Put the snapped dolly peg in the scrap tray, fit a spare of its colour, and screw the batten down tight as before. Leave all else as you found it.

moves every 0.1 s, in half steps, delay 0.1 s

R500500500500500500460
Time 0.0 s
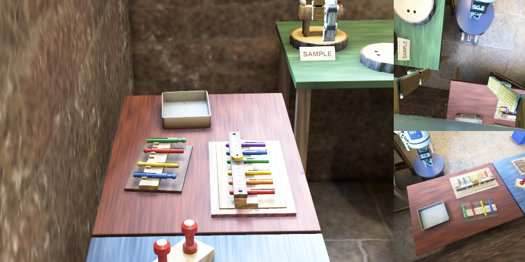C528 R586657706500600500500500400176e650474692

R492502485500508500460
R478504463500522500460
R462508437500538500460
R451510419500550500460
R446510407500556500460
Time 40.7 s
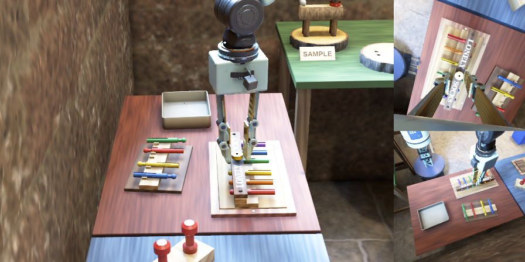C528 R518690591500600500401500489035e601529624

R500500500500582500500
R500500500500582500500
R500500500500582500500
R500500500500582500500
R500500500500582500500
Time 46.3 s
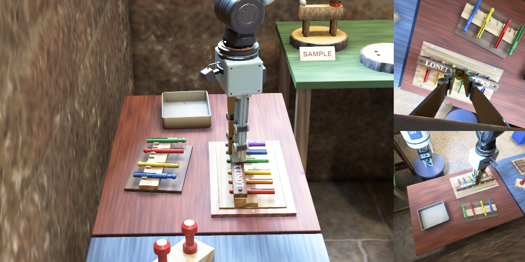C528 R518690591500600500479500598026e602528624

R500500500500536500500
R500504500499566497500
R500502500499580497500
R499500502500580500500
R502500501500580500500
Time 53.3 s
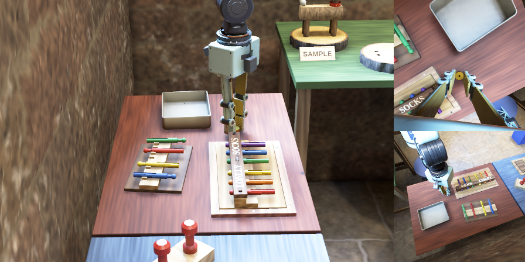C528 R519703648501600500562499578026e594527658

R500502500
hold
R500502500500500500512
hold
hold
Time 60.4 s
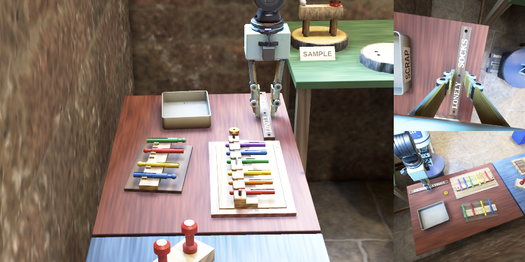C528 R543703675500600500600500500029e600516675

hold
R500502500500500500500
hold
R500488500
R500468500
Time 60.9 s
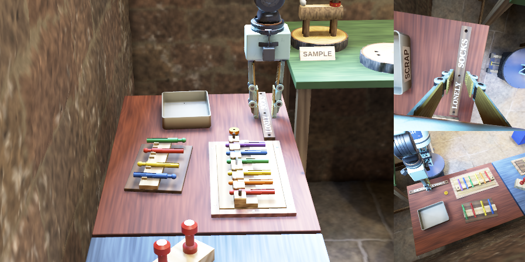C528 R543704675500600500600500500039e600516675

R499446496500512500500
R497430484500530500500
R493426464500544500500
R488434439501550498500
R483456418501552498500
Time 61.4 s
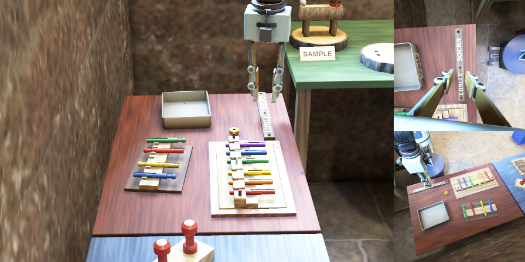C528 R541686667499600500596501472039e610505670

R478480406499554497500
R480494401498554499500
R478500400498552499500
R479500398498552499500
R478502400497554501500
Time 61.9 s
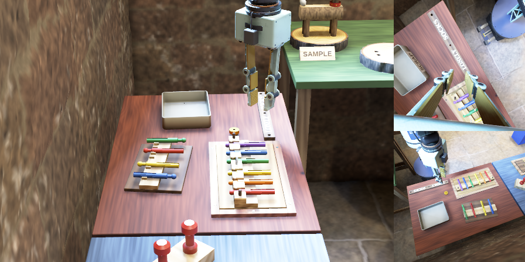C528 R536683644500600501574500433039e610506658

R480502401497554501500
R480500401497552501500
R480502401497552501500
R479502398497552501500
R479506403497552501500
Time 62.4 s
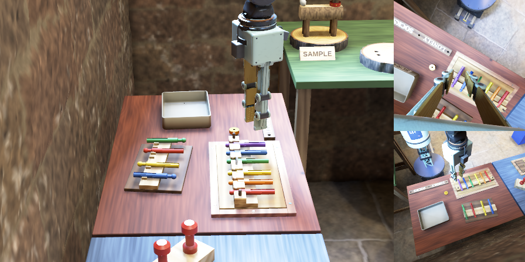C528 R531683618501600501532501405039e608512641

R480514407497552501500
R484526425497538501500
R489532450497518501500
R495528477
R498516493
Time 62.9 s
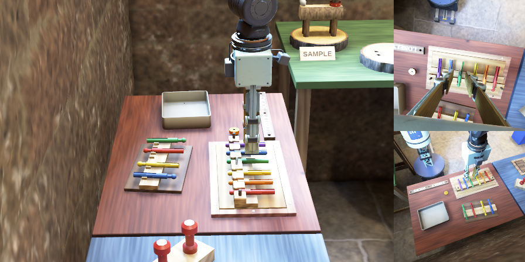C528 R526689598501600501500501400039e605522627

hold
hold
R500500500
R500508500499500502489
R500524500
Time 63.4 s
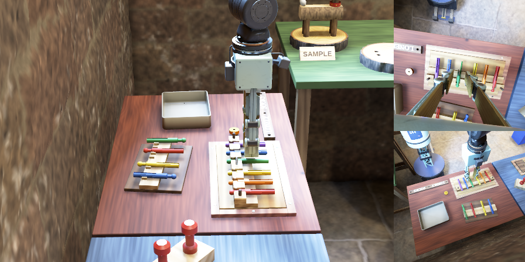C528 R527690598500600500501500400039e605522628

R500536500
R497538501
R498528499
R500512500
hold
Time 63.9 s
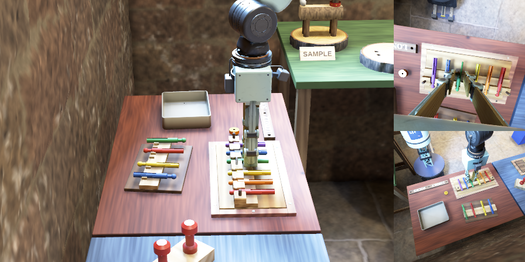C528 R526698598500600500501500400028e602527627

hold
hold
R500500500500500500481
R500500500
hold
hold
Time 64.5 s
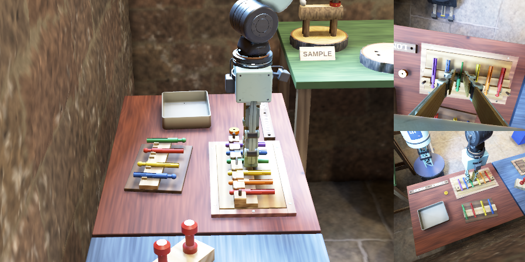C528 R527697598500600500501500400023e602526627

hold
hold
R500500500500502500497
R500500500500502500497
R500500500500500500497
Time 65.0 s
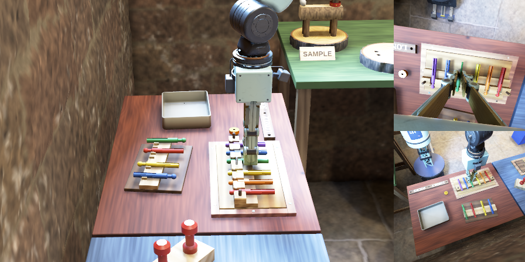C528 R527697598500600500500500400012e602526627

R500500500500498500497
R500500500500500500497
R500498500500500500497
R500484500500500500497
R499468502500502500497
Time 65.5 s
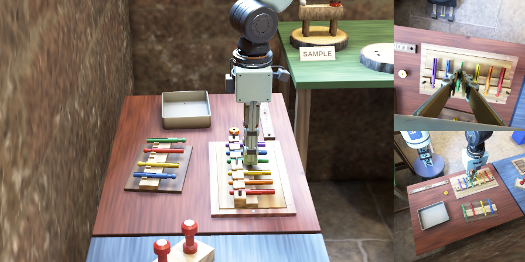C528 R527697598500600500500500400012e602526627

R494450511498506499497
R486444523498512499497
R472450552500518500497
R459464579501522498497
R452480596501526498505
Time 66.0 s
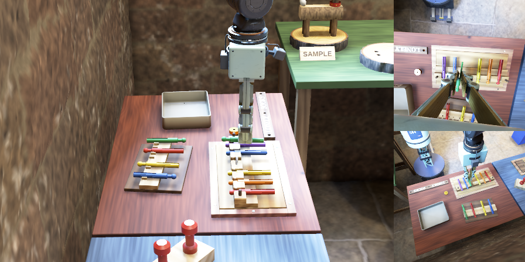C528 R523685605499600500490500401012e605520632

R450494600501526498500
R449502599502526501500
R448502601501526503500
R450500600501526503500
R451502598501524503500
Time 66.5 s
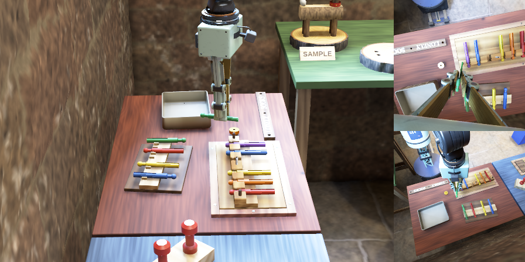C528 R508683635501600498464499407011e597523652

R449502597504526501500
R449500599504526501500
R449500599503526503500
R450504600501526503500
R452508596501524503500
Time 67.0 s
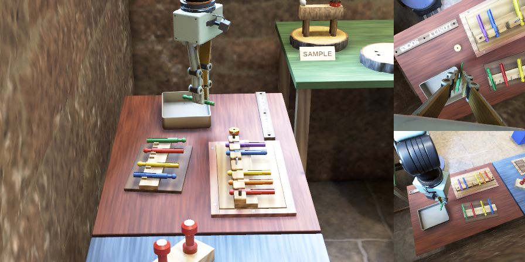C528 R494683661501600499442500418011e590531668

R454518588501522503500
R466530565503514503500
R481536538503506503500
R491524514503502503500
R499508504
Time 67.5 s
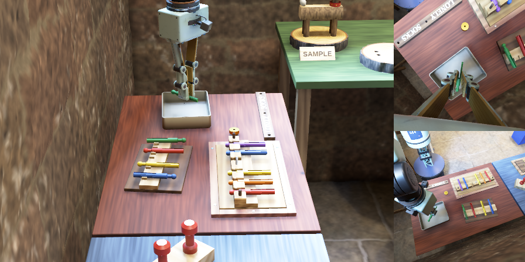C528 R487689676501600499433500426011e585539676

R501500498
hold
hold
hold
R500518500
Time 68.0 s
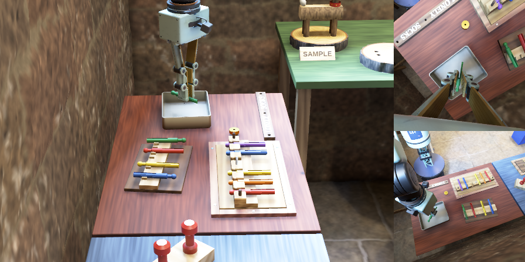C528 R487690676500600500433500425011e585540676

R500538500
R500552500
R501546498
R501536498
R500530500
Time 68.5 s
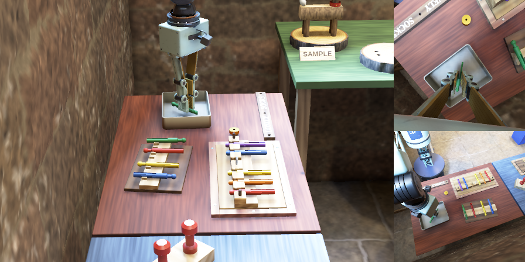C528 R487700676500600500433500425011e582545676

R500514500
R500504500
hold
hold
R500500500500500500516
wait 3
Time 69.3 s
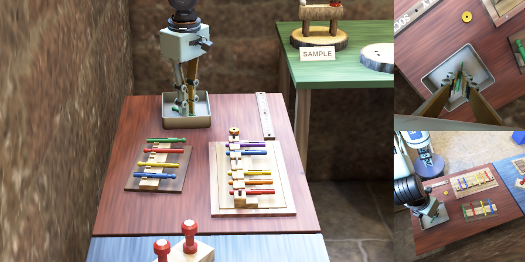C528 R487703676500600500433500425011e581547676

hold
hold
hold
hold
R500496500
R500478500
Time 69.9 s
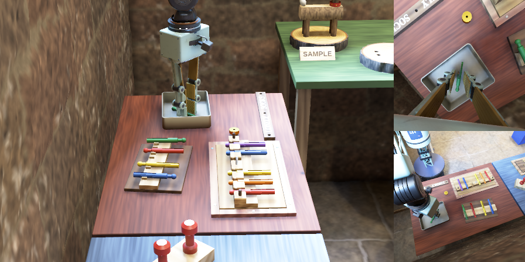C528 R487703676500600500433500425028e581547676

R498454499
R497432495500494500500
R493428483500486500500
R478438457502476501500
R467454434502468501500
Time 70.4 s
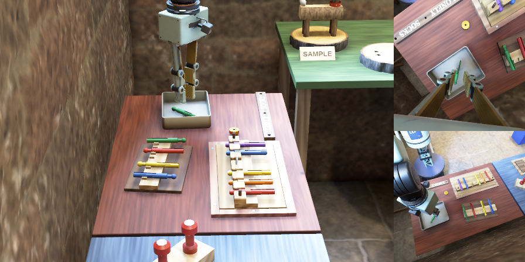C528 R484686672499600500441499419028e585539674

R457476419502464501500
R455490414502464501500
R453502411502466501500
R453504411499466502500
R453504411499464504500
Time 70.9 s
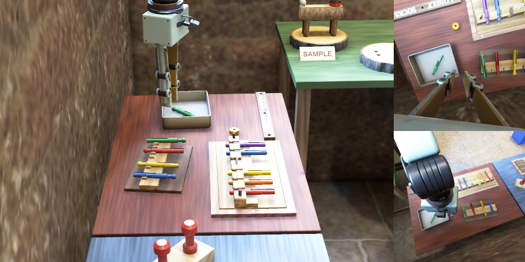C528 R474683652499600501467501406028e582547663

R453508411499464504500
R457520414499466504500
R461534426499470504500
R474542450499480504500
R485542474
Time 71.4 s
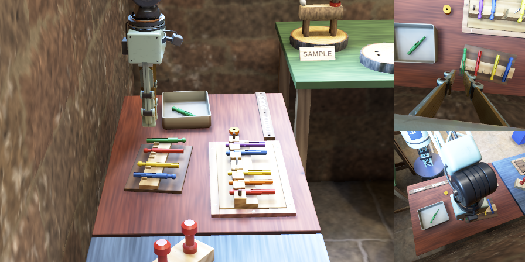C528 R463687630498600501497501400028e576565650

R494526492
hold
R499498502
hold
hold
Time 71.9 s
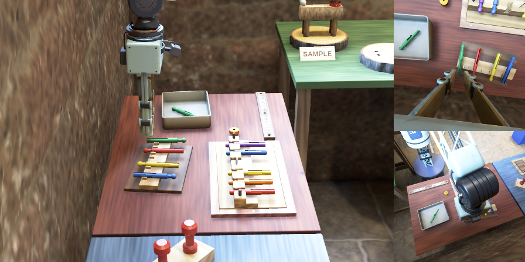C528 R462692628496600500498500400028e575570648

hold
R498516499
R497532501
R497542501
R499534502
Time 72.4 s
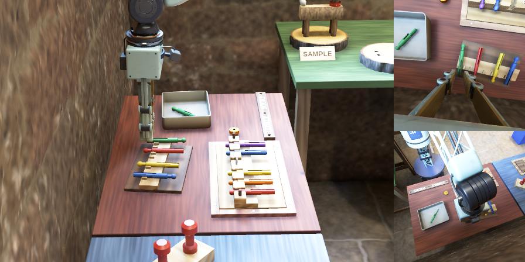C528 R462696628497600500498500400028e575572648

R500522500
hold
hold
hold
hold
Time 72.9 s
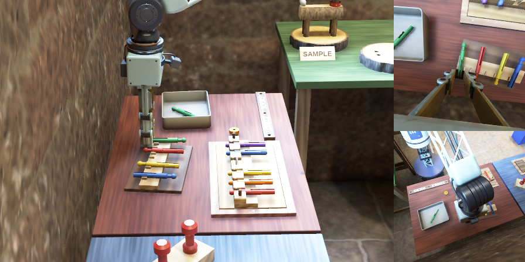C528 R462700628496600500498500400028e574575648

R500500500500500500481
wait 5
R500500500500500500497
hold
hold
hold
hold
R500486500
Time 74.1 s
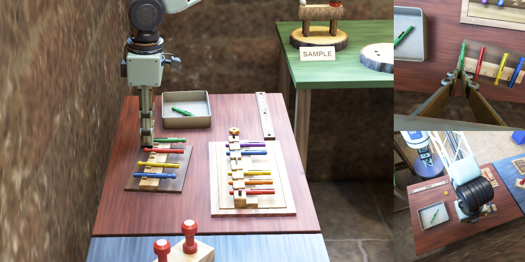C528 R462700628496600500498500400011e574575648

R500468500500496500500
R505452497500476500500
R513448494500454500500
R525450489500442500500
R536456487501438498500
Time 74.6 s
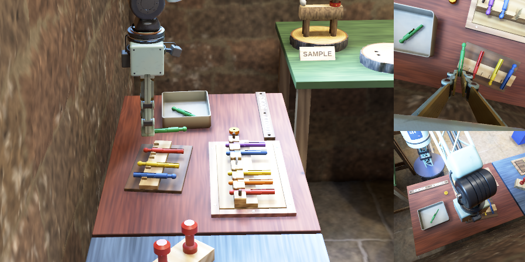C528 R463691628496600499516500401011e576568648

R544468483501438498500
R551478479501438498500
R556486478501438498500
R556494478501438498500
R556498478501438498500
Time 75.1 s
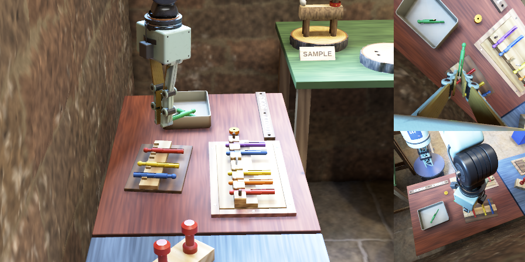C528 R475683623496600498567501426011e583550646

R556498478499438497500
R554498476499438496500
R554500476501436496500
R556500476501436498500
R556500478501438498500
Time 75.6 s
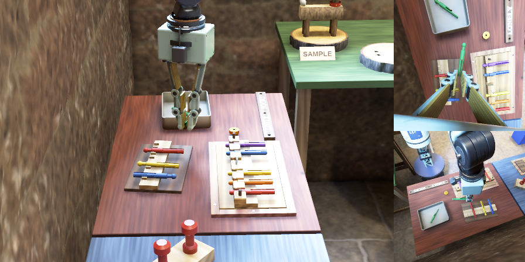C528 R490683617498600496597501476011e590538643

R555498480501438498500
R556500476501438496500
R556498478501438496500
R556500478499438497500
R556500478499438497500
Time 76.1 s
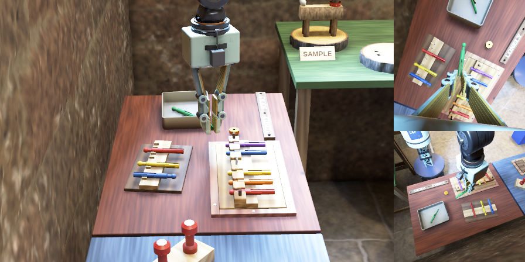C528 R505683611500600497594501535011e596529639

R556498478501438498500
R554500476501438498500
R554500478501438498500
R556500478501438496500
R556502476501436496500
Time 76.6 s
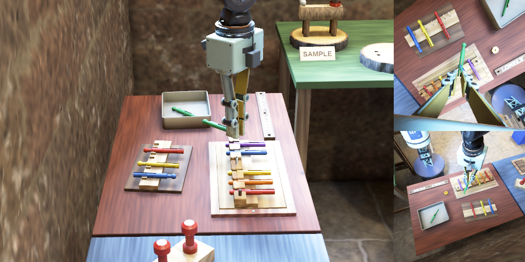C528 R519683605501600498559501581011e603521635

R556504478501436498500
R556510478501440498500
R551524479499452497500
R544534483499466497500
R525542489501482498500
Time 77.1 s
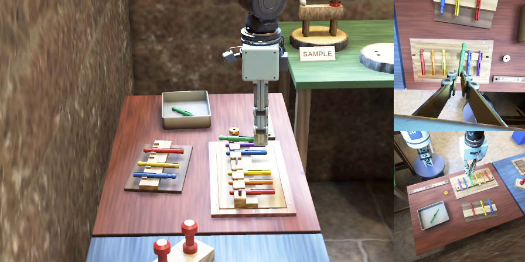C528 R535687599503600500505500600011e609517628

R510540495
R500526500
hold
hold
hold
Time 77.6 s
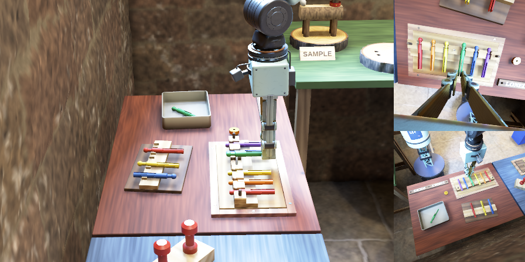C528 R537693597503600500500500600011e607520626

R500506500
R500512500
R500516500
R502516501
R502514501
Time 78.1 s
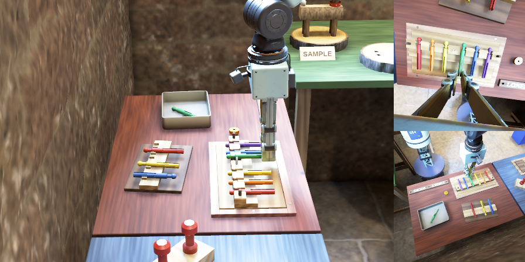C528 R537695597504600500500500600011e606521626

R500514500
hold
R500504500
hold
hold
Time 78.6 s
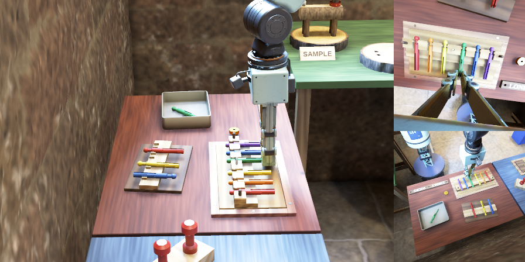C528 R538698598504600500500500600011e605523626

R500500500500500500527
hold
hold
hold
hold
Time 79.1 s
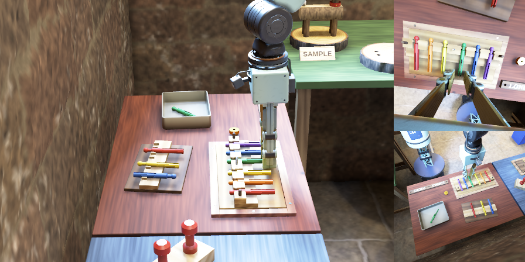C528 R538698598503600500500500600038e605523626

hold
R500496500
R499478502500502500500
R500454506500508500500
R501436528500526500500
R503434554500544500500
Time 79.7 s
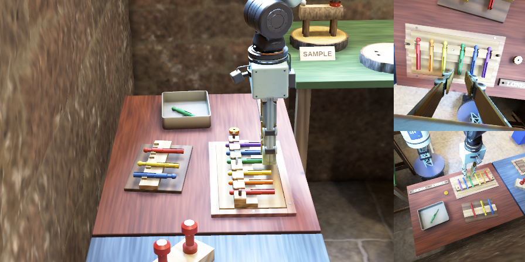C528 R538692599503600500505500600038e608517629

R506452584500556500500
R507476601500558500500
R506494609500558500500
R507500612500560500500
R507500612503560499500
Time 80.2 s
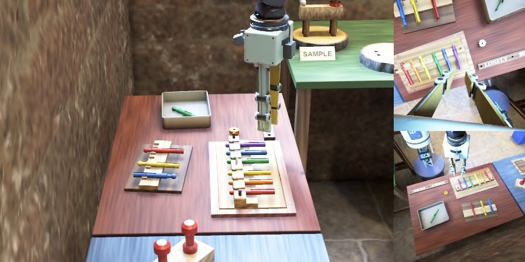C528 R539683620501600498549501587038e611508643

R507500612504558499500
R508500610504558499500
R507500612504560499500
R507502612504560499500
R507510607504558499500
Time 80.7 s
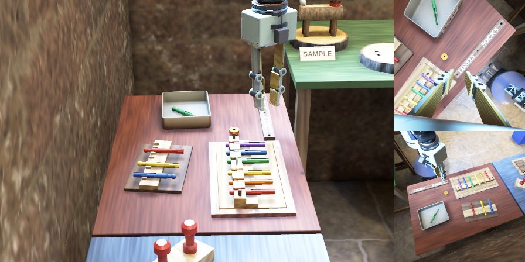C528 R541683650500600497588501547038e611504661

R507528601504558499500
R505548586504554499500
R503556556504534499500
R502552526504514499500
R501532504
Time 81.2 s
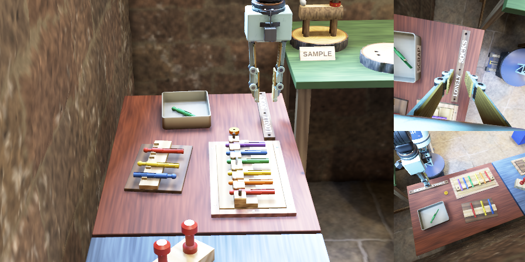C528 R543691674500600498600500501038e607508675

R501512498
R501500498
hold
R500502500500500500500
R500500500
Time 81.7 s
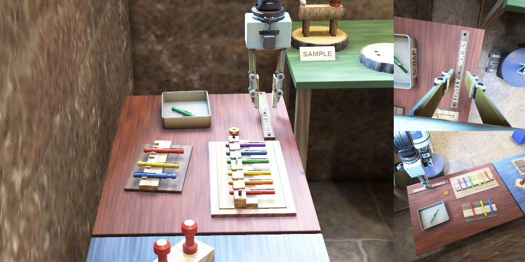C528 R543696675500600500600500500038e605510675

R500508500
R498524499
R497536501
R499538502
R500526500
hold
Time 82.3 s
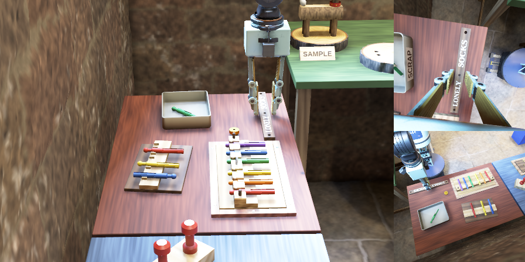C528 R543702675500600500600500500038e601515675

R500502500
hold
R500500500
R500498500500500500485
hold
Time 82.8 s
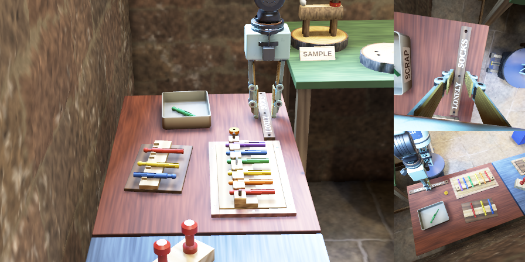C528 R543704675500600500600500500038e600516675

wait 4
R500500500500500500493
R500500500500500500504
hold
hold
hold
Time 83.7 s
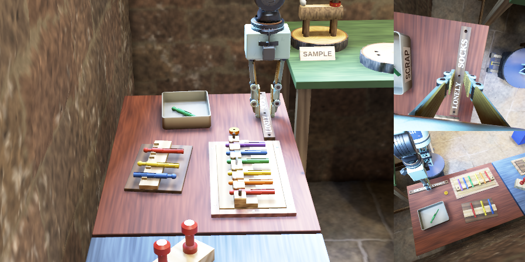C528 R543703675500600500600500500029e600516675

hold
R500476500
R499448497
R497424489
R492420472
R485432444
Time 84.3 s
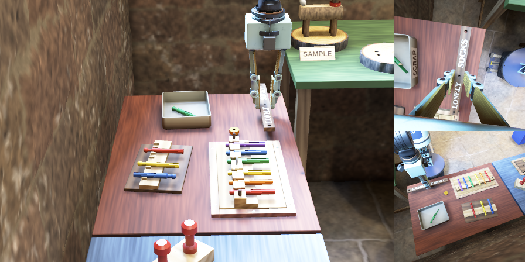C528 R542694674499600500600501500029e606509675

R475452416
R468478399
R468492393
R469500391
R470502393
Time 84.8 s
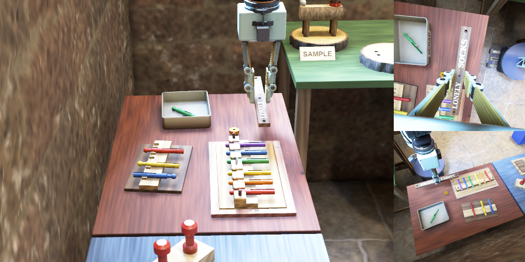C528 R535683650501600501600499500029e609508657

R468502393
R468502393
R468502393
R468502393
R468500393
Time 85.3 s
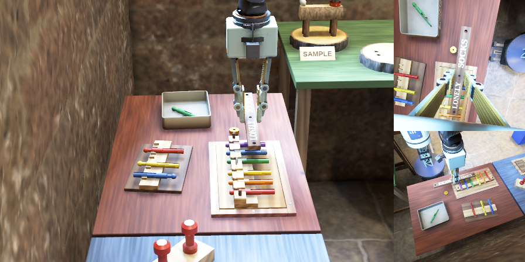C528 R528683624501600501600499500029e606513644

R470502393
R470506398
R472512407
R478522432
R488526458
